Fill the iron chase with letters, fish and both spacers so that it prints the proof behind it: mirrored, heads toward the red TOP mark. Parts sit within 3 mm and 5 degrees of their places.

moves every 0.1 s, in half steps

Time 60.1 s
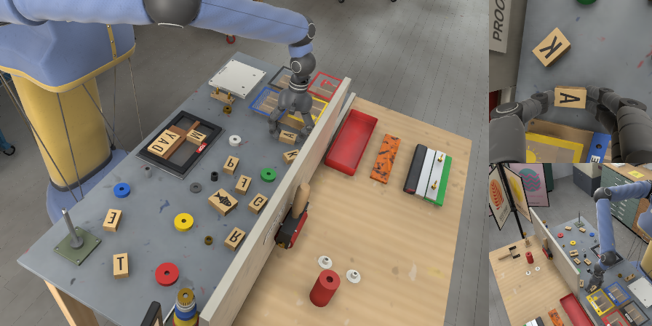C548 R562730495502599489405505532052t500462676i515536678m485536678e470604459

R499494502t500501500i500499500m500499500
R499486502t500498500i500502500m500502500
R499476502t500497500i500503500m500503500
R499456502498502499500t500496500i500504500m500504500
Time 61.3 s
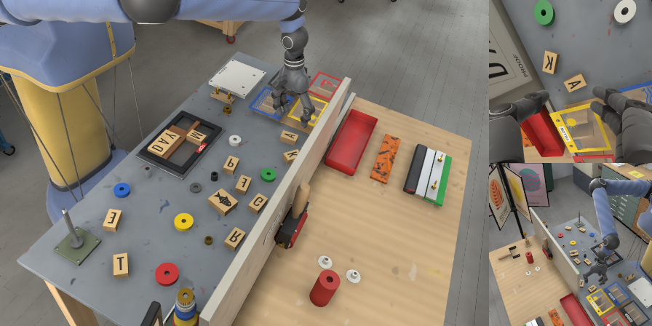C548 R562709494519598490448519583076t500450677i515548678m485548678e460596445

R497496503520566479500
R497500503521566480500e481536449
R497502503523564480500
R499504504524564485500
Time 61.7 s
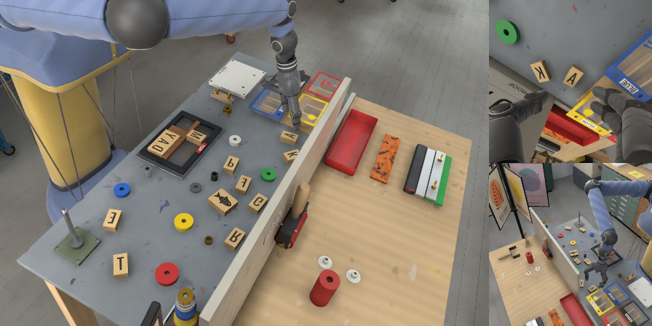C548 R562709494530595494497507600076t500450677i515548678m485548678e456603434

R499506502525564487500
R499502502526562492500
R499494502525562495500e494534479
R501488504526564498500
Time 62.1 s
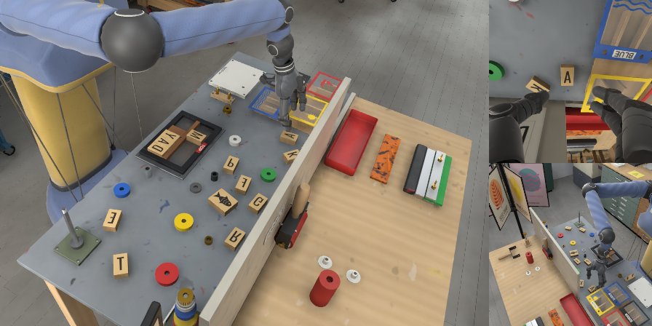C548 R562709494533594497544487589076t500450677i515548678m485548678e454612428

R501488504525564502500e501516496
R500492500523564507500e504484512
R501492503522566511500e508460526
R501494504521566513500e512458533
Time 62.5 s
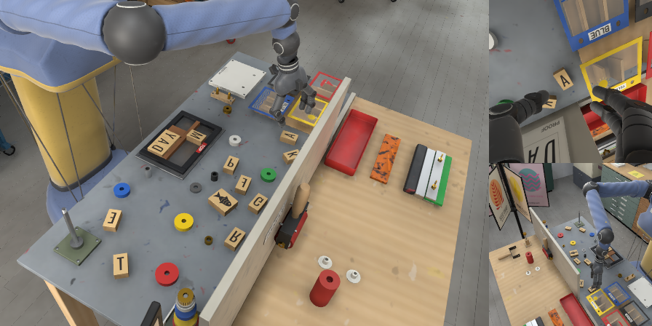C548 R562708494526596499582478553076t500450677i515548678m485548678e455609430

R501498503518566514500e517470537
R502502501515566518500e523476545
R502506501513566519500e527476553
R502514501508564520500e529492552
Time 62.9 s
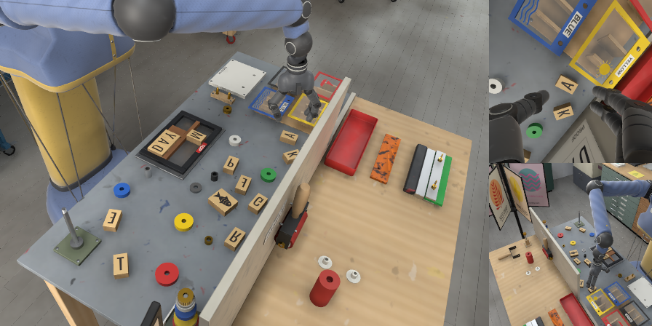C548 R562709494513599500599487503076t500450677i515548678m485548678e459602439

R501526503505558518500e533506553
R501540504503546516500e534514551
R501550503500534513500e531530542
R499548502499522508500e525540525
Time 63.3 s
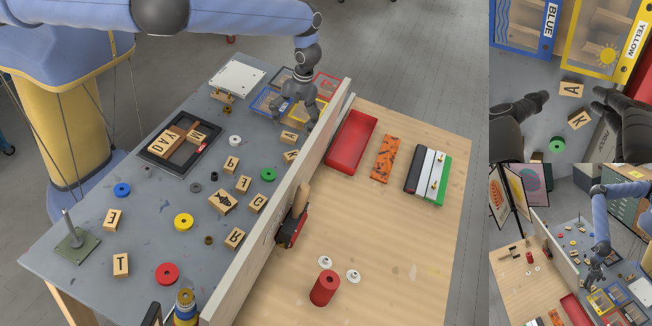C548 R563719494501600500596499471076t500450677i515548678m485548678e465604449

R497540503501512504500
R497522501499504502500
hold
hold
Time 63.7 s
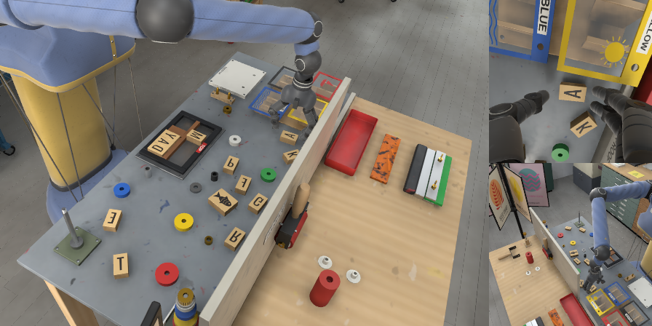C548 R562723494500600500595500468076t500450677i515548678m485548678e467608450

hold
R504508501500506500500t500504500i500496500m500496500
R508520501500512500500t500505500i500495500m500495500
R506524500t500505500i500495500m500495500
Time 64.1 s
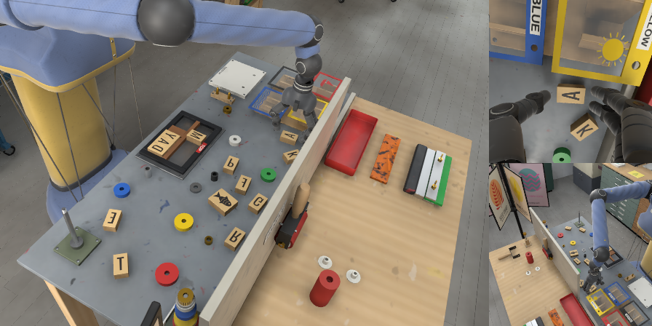C548 R563726494500600500593500463069t500454677i515545678m485545678e468611451

R502520501t500505500i500495500m500495500
R499512504t500505500i500495500m500495500
R497506503t500505500i500495500m500495500
Rt500505500i500495500m500495500
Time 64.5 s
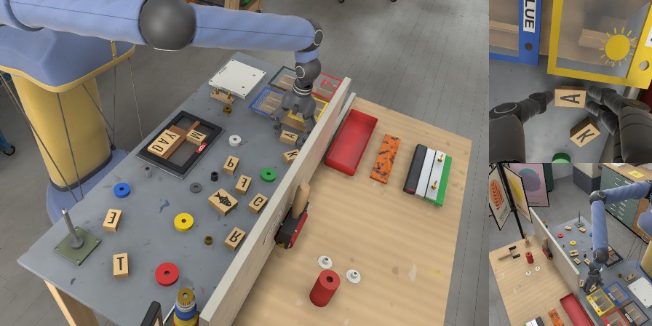C548 R563729494500600500593500463058t500459677i515540678m485540678e468613450

Rt500505500i500495500m500495500
Rt500505500i500495500m500495500
Rt500501500i500495500m500499500
Rt500503499i500498499m500498499
Rt500507498i500496499m500495499
R499492502t500510497i500494498m500493498
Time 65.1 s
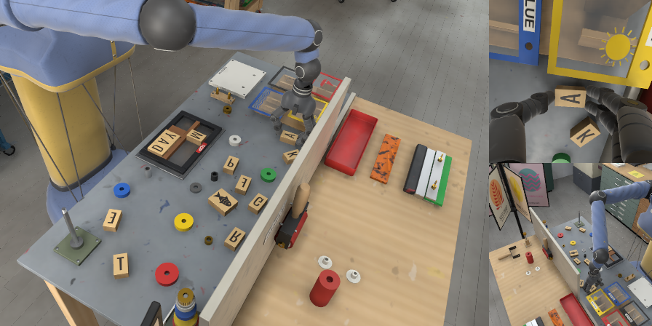C548 R563729494500600500593500463053t500462677i515537678m485537678e468613450

R499482502t500510498m500493499
R497466503499498497500i500493499
R492454504499494496500e491470495
R483448501498484493500
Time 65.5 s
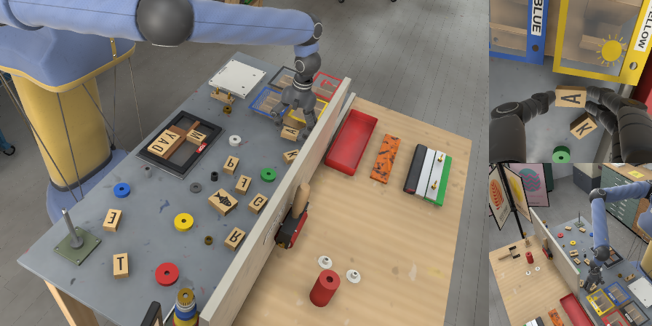C548 R563723494502600500594498465052t500463676i515537678m485537678e466609449

R473448499497472489500
R460460500496460486500
R452474499494448485500e454460447
R445486501492440485500e452460448
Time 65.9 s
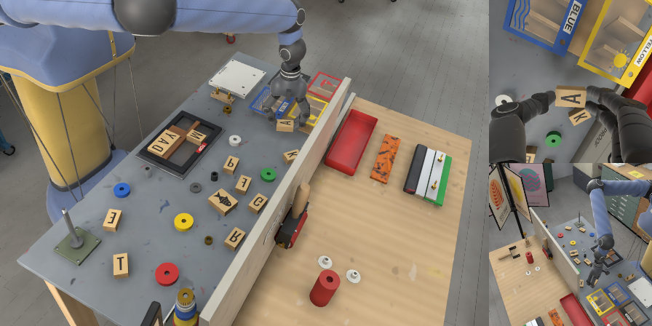C548 R555715494512599498599488495052t500463676i515537678m485537678e457598439

R442492502489436484500e451464450
R441494502486436485500e455466458
R441496502483436486500e459466465
R441498502480438489500e464466475
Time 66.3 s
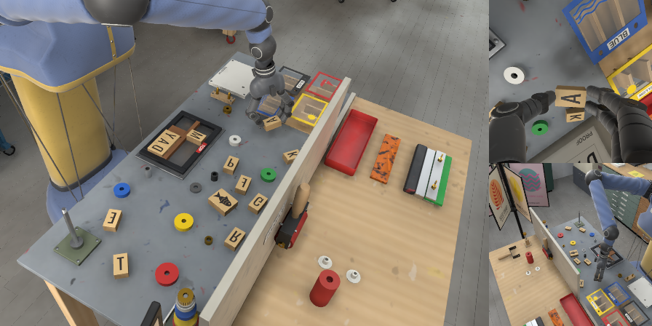C548 R543714494526597497587478544052t500463676i515537678m485537678e447589430

R441498502480438491500e466468481
R442498502478438495500
R443500500475438498500
R442502502476438503500e481470500
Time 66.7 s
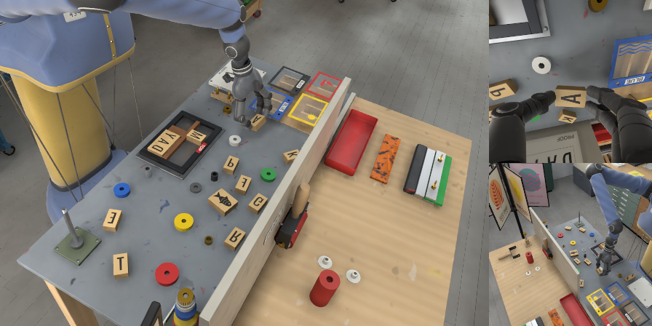C548 R530714493533594494555486582052t500463676i515537678m485537678e440581427

R443502500475440505500e482468503
R445500501477438507500e482470503
R443498500477438511500e484470505
R443496500479438514500e485470508
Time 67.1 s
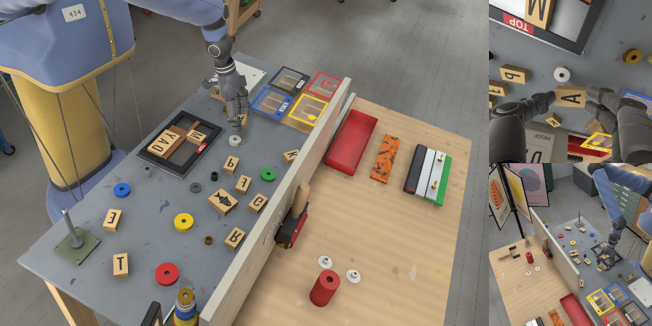C548 R518715493532595492511504599052t500463676i515537678m485537678e436573428

R445494501482438517500e485472508
R445496501483438520500e485476506
R447496501485436520500e486478504
R445498501487436519500e487480502
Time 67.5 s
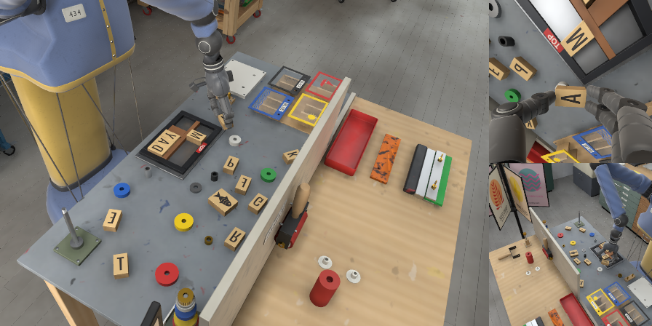C548 R505714493523597493462516591052t500463676i515537678m485537678e432567430

R446500499489436520500e487482502
R449504500494438519500e488488498
R453508501496444518500
R462514500498456514500
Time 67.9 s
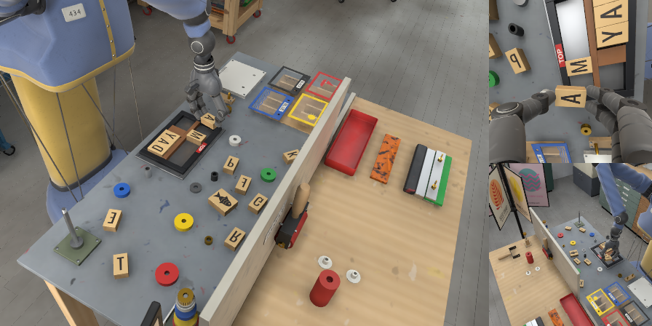C548 R494716492512599495423512562052t500463676i515537678m485537678e430563431

R474518502498468512500
R484516503499480508500
R491512503501488504500
R495506503
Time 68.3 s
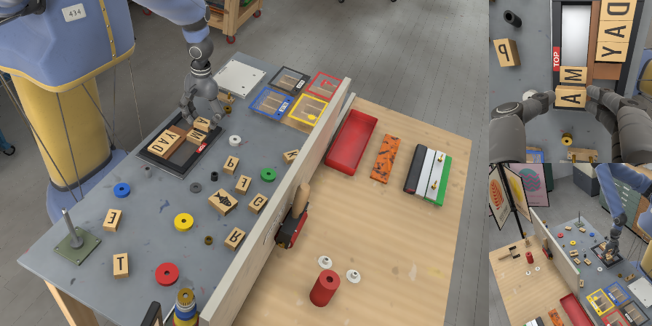C548 R489720492507600497412507547052t500463676i515537678m485537678e431565430

hold
hold
R499502502
R499506502
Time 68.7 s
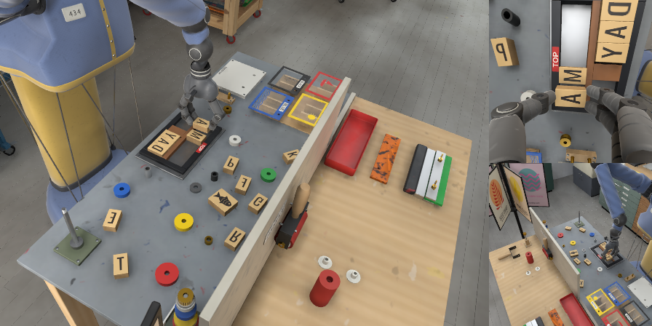C548 R489721492506600497412507547052t500463676i515537678m485537678e431565430

R501512503
R501514503
R499512502e505510497
R497508501e501508496
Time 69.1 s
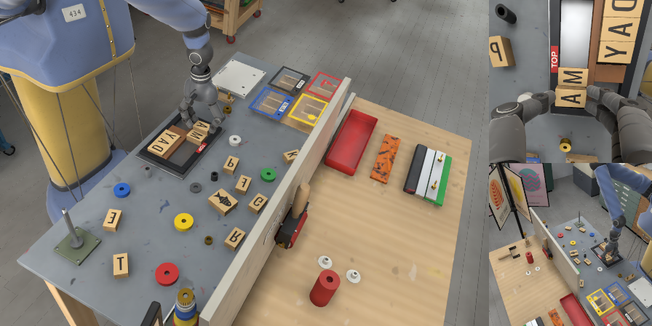C548 R489724492506600497412507547052t500463676i515537678m485537678e433567430

R497504503e500506494
R496502505501500503500e502506494
R499502504504500508500e502510492
R502502501507500511500
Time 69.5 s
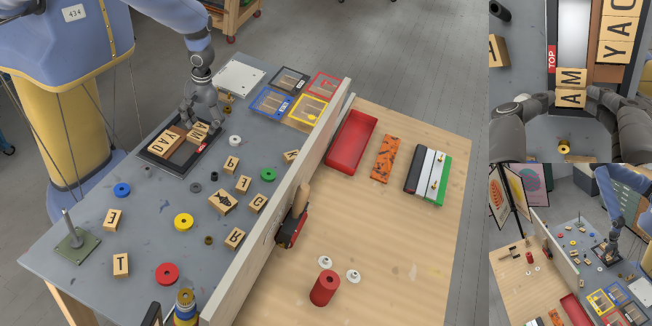C548 R489725492503600499412503547051t500463676i515537678m485537678e433568429

R501504496
R498504493501500503500
R492502487
R487500481
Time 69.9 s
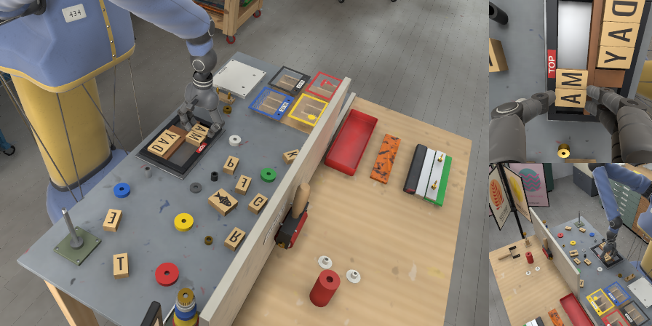C548 R488726489501600501412500547051t500463676i515537678m485537678e432570427

R487500477
R487500477499500502500e483518467
R489500484501500503500e485530463
R494500492503500503500e491530470
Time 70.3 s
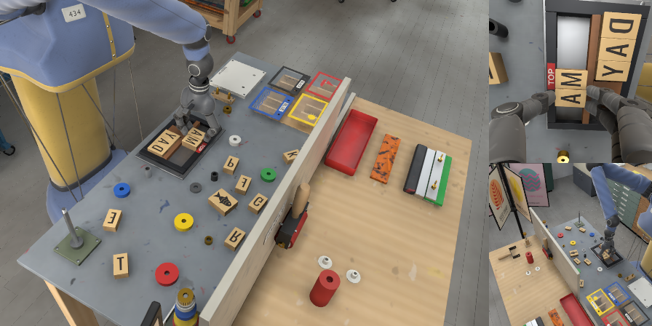C548 R485726485499600502412499547051t500463676i515537678m485537678e428573420

R497500495e497520484
Re500510494
hold
hold
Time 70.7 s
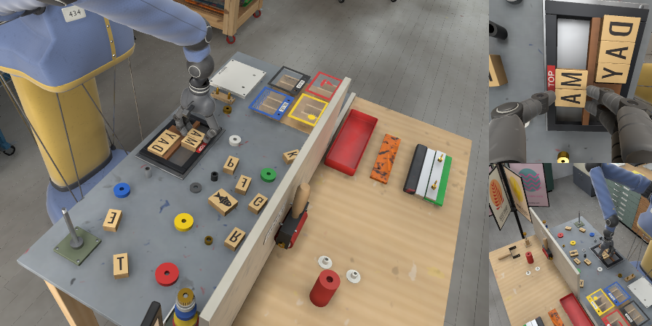C548 R485727484498600502412498547051t500463676i515536678m485537678e427575418

Rt500504499i500496499m500496499
R501496503t500501500i500500501m500499500
R501492504t500499500i500502500m500502500
R499488502t500497500i500503500m500503500
R501480498498502499500t500496500i500504500m500504500
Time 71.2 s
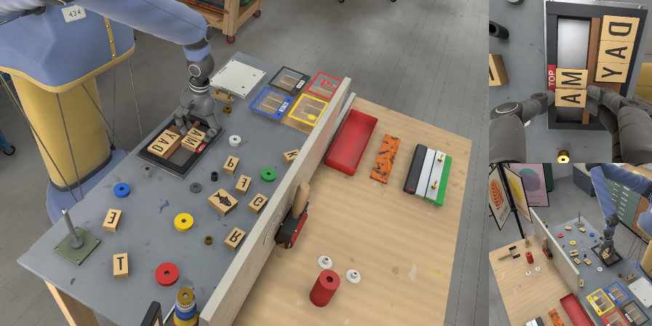C548 R485725484499600502412498547055t500461677i515539678m485539678e427574418

R502472492499504497500t500492500i500507500m500508500
R507468479497512491500t500491500i500509500m500509500
R510468463497520484500
R516472446498530480500t500496500
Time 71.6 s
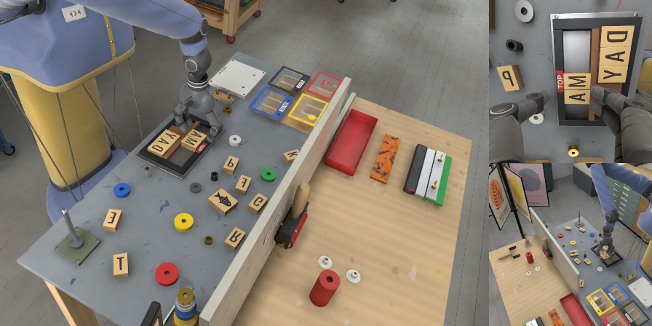C548 R487719479505600500417504555072t500452676i515547678m485547678e420571415

R523476430497538478500t500498500e442502458
R527482416497542478500e444506458
R531488413497546478500e447520451
R531490411499548477500e444554433
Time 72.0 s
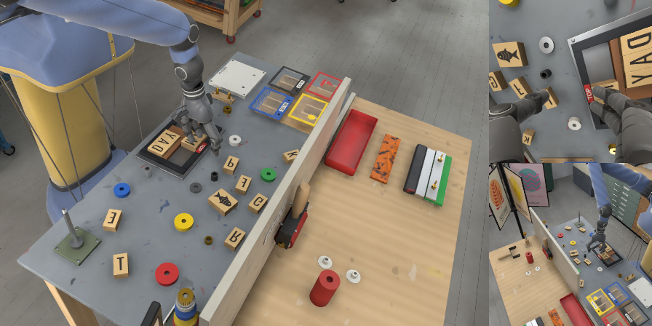C548 R493716461521598495440517578075t500450676i515548678m485548678e407573405

R531492411501546479500e447558436
R530496409503546484500e458542455
R532496409504546487500e470530471
R534498410507546492500e472548463
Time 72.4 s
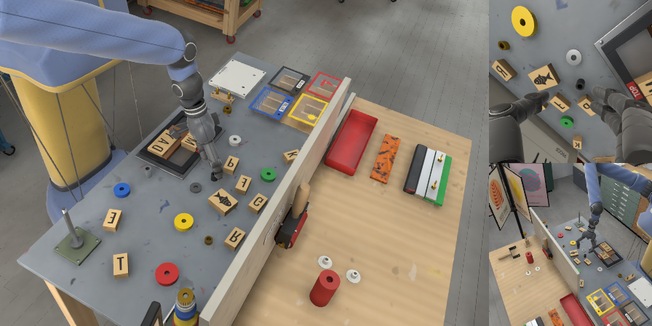C548 R500715439530595488474520594075t500450676i515548678m485548678e398582395

R534502410509546497500e476566458
R534504408510546501500
R534504408513546506500
R534504410516548509500
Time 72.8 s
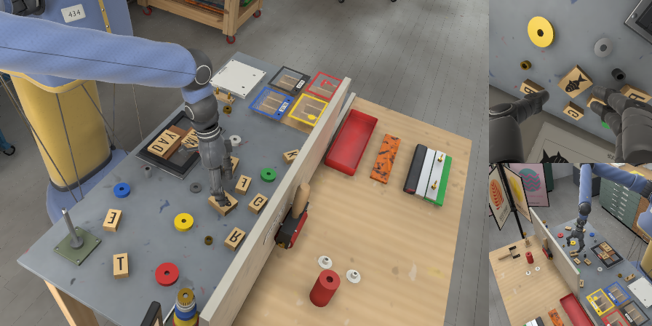C548 R508716418524596488509511599075t500450676i515548678m485548678e395592389

R534504410515548513500e532526504
R533508414514544515500e548524514
R532510422513540517500
R525516437513532519500
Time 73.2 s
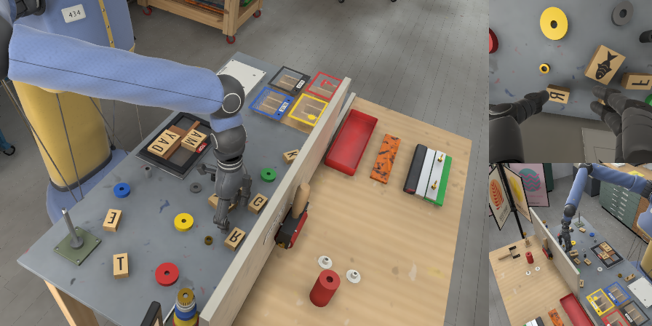C548 R514718399509599495541501591075t500450676i515548678m485548678e404597391

R519518454510524516500
R511518472505514510500
R504512487501508504500
R501506498499504502500
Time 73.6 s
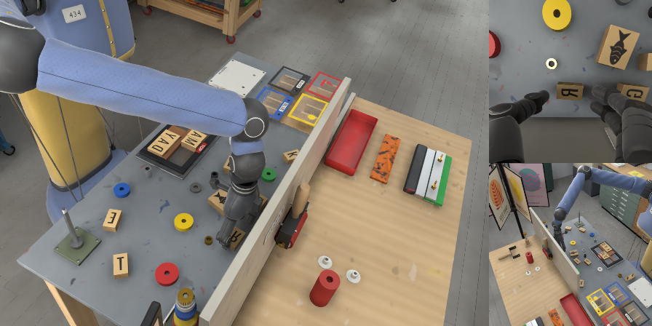C548 R517723391500600500553500585075t500450676i515548678m485548678e412602394

R499500502
hold
hold
hold
hold
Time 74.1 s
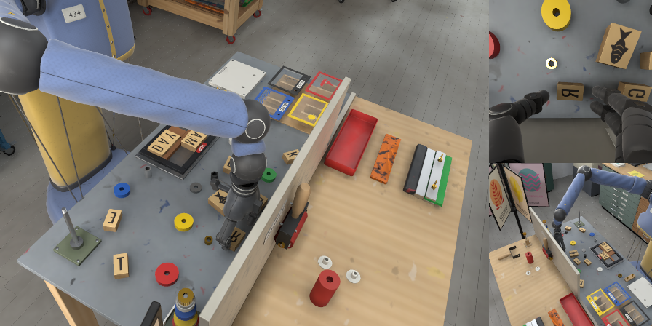C548 R517723391500600500553500585075t500450676i515548678m485548678e413603394

R499506504t500505500i500495500m500495500
R499518504
R499522502t500505500i500495500m500495500
R499520502t500505500i500495500m500495500
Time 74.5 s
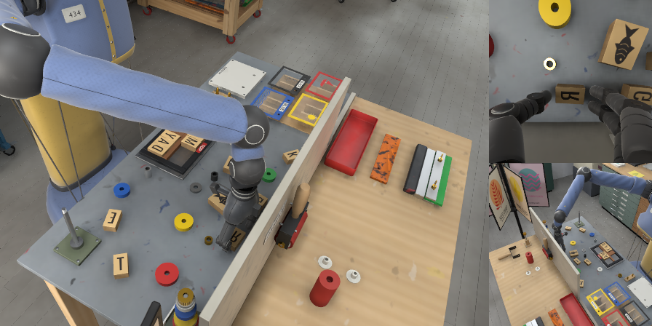C548 R517727391500600500553500585066t500455677i515544678m485544678e413605394

R499514504t500505500i500495500m500495500
R499506504t500505500i500495500m500495500
Rt500505500i500495500m500495500
Rt500505500i500495500m500495500
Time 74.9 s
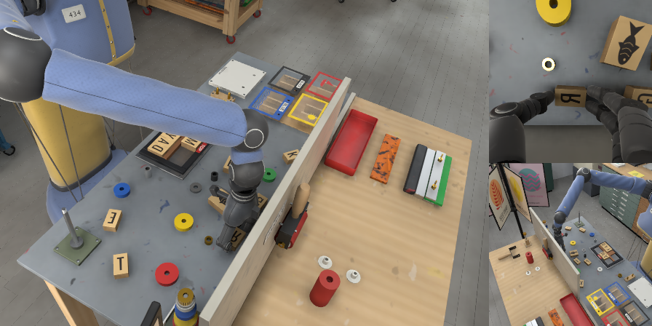C548 R517729391500600500553500585055t500461677i515538678m485538678e414606393

Rt500505500i500494500m500495500
Rt500501500i500499500m500499500
Rt500504499i500497499m500497499
Rt500508498i500495498m500495498
R499490502t500510497i500493498m500493498
R499482504t500509498e503494503
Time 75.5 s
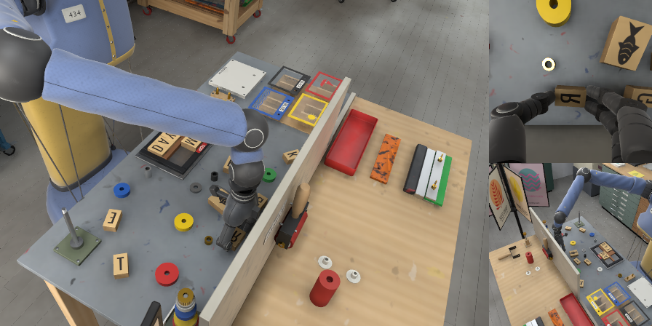C548 R517729391500600500553500585052t500462676i515537678m485537678e413606393

R498466508499498497500t500509498i500493499m500493499e499482504
R498454514497496497500
R491446527494490494500
R486448542491482489500
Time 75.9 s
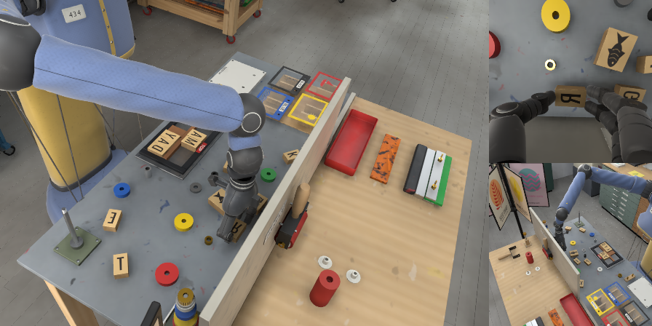C548 R516720394503600497549501587052t500463676i515537678m485537678e410600393

R480460561488474486500
R476474579484468484500e459472489
R475486589482462484500e466474493
R473492594483458486500e474480496
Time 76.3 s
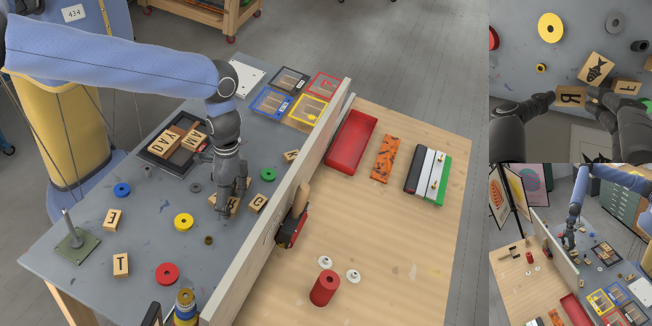C548 R512714409517598488527507596052t500463676i515537678m485537678e400592391

R471494596483458488500e484484499
R471496596484458491500e493488502
R471496596485458493500e502486507
R473496596486460498500e511484512
